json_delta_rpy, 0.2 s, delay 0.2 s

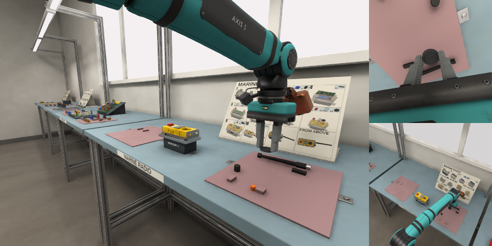R 749 -57 65, 0 0 -100, 13 99 0, 32. Camera 277 -254 216, 64 75 -18, 76 -65 -1

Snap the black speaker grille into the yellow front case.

{"arm": {"position": {"x": -14.6, "y": 47.9, "z": 11.1}, "rotation": {"roll": -0.2, "pitch": -0.1, "yaw": -15.4}, "grip": 0.19}}
